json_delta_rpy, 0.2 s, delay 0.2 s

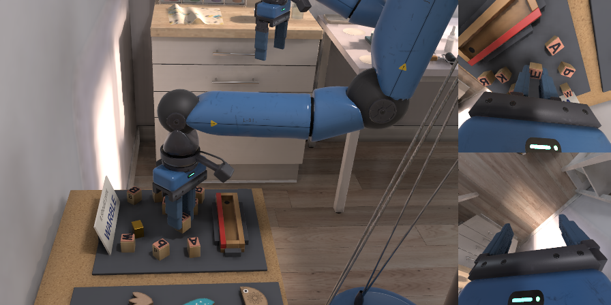R 515 -143 200, 0 0 -100, 0 100 0, 94. L 417 385 42, 0 0 -100, 9 100 0, 23. Base. Camera -35 998 651, 43 -74 -52, -85 -52 4

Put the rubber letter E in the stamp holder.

{"left": {"position": {"x": -18.4, "y": -6.5, "z": 8.7}, "rotation": {"roll": 0.0, "pitch": -0.1, "yaw": -9.5}, "grip": 0.00}}
